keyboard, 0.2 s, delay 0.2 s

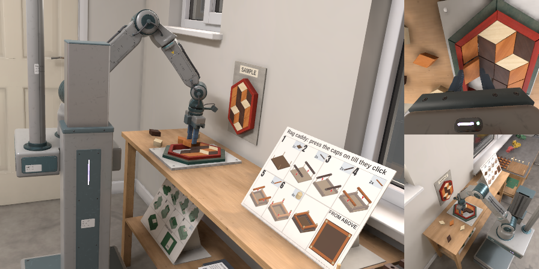R 0 519 1760, -5 99 10, 47 11 -88, 38. Base. Camera 585, 2 27 96, 100 -9 0

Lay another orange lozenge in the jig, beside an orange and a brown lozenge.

> f2 w1 k1 x9
